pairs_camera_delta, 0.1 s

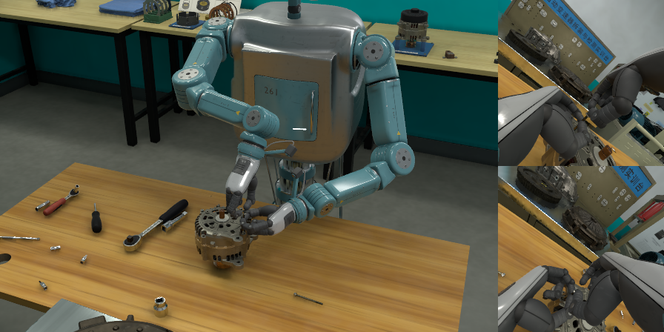R -17 114 1398, 1 87 48, -57 40 -71, 5, tips 18 32 107, 18 61 108, 6 43 71. L -25 133 1410, -99 4 10, 7 -49 87, 0, tips 17 -38 105, 19 -51 108, 7 -44 63. Base. Camera 958, -1 -87 -48

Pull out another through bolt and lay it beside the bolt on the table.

R: position x=-1 y=-4 z=-2 grip=-1 thumb thumb_x=+0 thumb_y=+0 thumb_z=+0 index index_x=+0 index_y=+0 index_z=+0 middle middle_x=+0 middle_y=+0 middle_z=+1 | L: position x=+0 y=+0 z=+0 thumb thumb_x=+1 thumb_y=-8 thumb_z=-5 index index_x=+2 index_y=+9 index_z=-6 middle middle_x=+0 middle_y=+0 middle_z=+1 | base forward=+0 left=+0 turn_left=+0.0
